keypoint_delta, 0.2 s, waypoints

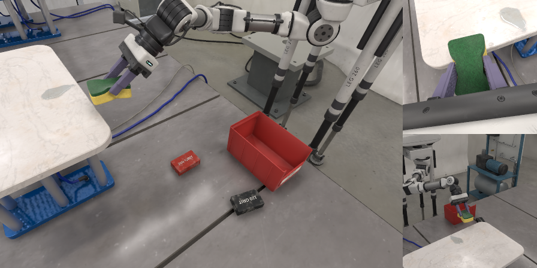R -200 354 498, -67 64 -37, -49 0 87, 44. Camera 688, 4 72 69, 100 -6 0

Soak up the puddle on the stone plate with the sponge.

R468493478480490513494491509
